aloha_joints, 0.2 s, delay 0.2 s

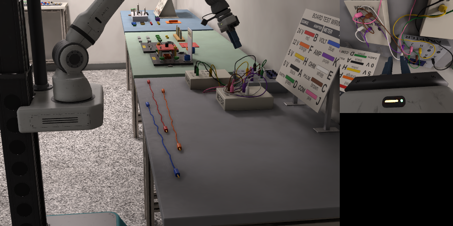R joints -20 36 77 -27 52 27, 733 158 205, 40 -23 -89, -7 96 -28, 20. Torso joints 462. Base. Camera 219 -1826 590, 11 94 -32, 99 -12 -1
[-0.346, 0.627, 1.347, -0.471, 0.901, 0.467, 0.18, 0.462, 0.000, 0.000, 0.000]

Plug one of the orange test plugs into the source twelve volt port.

[-0.265, 0.474, 1.631, -0.471, 0.883, 0.186, 0.18, 0.462, 0.000, 0.000, 0.000]
